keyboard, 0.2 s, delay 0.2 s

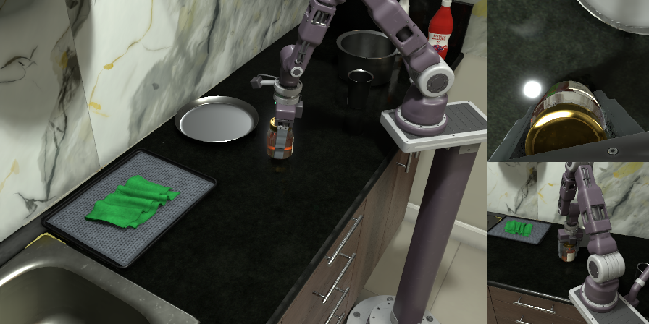R 94 846 1166, -8 100 1, 7 0 100, 68. Camera 883, 0 61 79, 100 0 0

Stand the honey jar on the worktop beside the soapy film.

> r4 x10
